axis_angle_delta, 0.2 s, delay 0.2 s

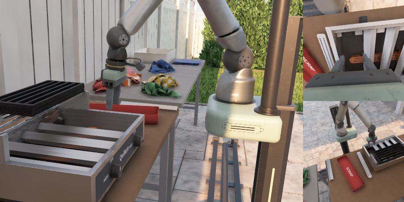R 456 260 151, 9 -1 -100, 2 100 0, 58. Camera 111 1259 441, 20 -95 -26, -98 -21 3

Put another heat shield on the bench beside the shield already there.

position: 0.1 6.5 1.1; rotation: 0.79 -0.47 0.41 0.1
